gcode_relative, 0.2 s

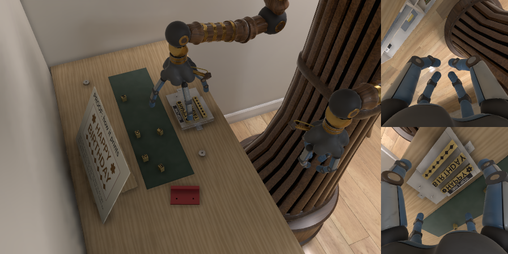R 472 -210 890, 0 0 -100, 100 -6 0, 195, tips 0 -109 179, 110 0 178, 0 109 179, -110 0 179. L 177 240 874, 0 0 -100, -1 -100 0, 34, tips 0 27 179, 27 0 179, 0 -27 178, -27 0 179. Base. Camera 826 638 1844, -27 -57 -78, -91 42 0

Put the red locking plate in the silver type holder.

T1 G91 G1 X2.3 Y4.7 Z-0.4 A0.0 B0.1 C1.0 S189.7
T1 M100 (thumb) 0.0 10.0 0.0
T1 M100 (index) -6.5 0.0 -0.2
T1 M100 (middle) 0.0 -5.4 -0.9
T1 M100 (ring) 4.8 0.0 -1.0
T2 G91 G1 X0.0 Y0.0 Z0.0 A0.0 B0.0 C0.0 S34.5
